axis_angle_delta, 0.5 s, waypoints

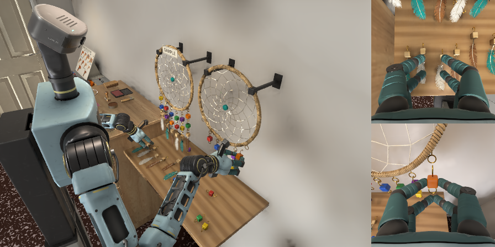R 545 -227 301, 90 17 -41, 19 -98 0, 14, tips 19 -16 130, 19 14 130, -19 6 127, -19 -4 127. L 348 286 99, 53 10 -84, 15 -99 -2, 29, tips 19 23 131, 19 -23 131, -19 -22 131, -19 22 131. Base. Camera 100 -715 874, 37 76 -54, 90 -44 -1

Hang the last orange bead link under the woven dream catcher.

right position: 1.5 0.5 -0.1; rotation: 0.17 -0.97 -0.16 10.6; gripper: 0.0; thumb: 0.0 1.7 -0.7; index: 0.0 -2.7 -1.4; middle: 0.0 -1.8 -1.0; ring: 0.0 1.7 -1.0
left position: 0.0 0.0 0.0; gripper: 2.9; thumb: 0.0 0.0 0.1; index: 0.0 0.0 0.0; middle: 0.0 0.0 0.0; ring: 0.0 0.0 0.0
base: 0.0 0.0 0.0
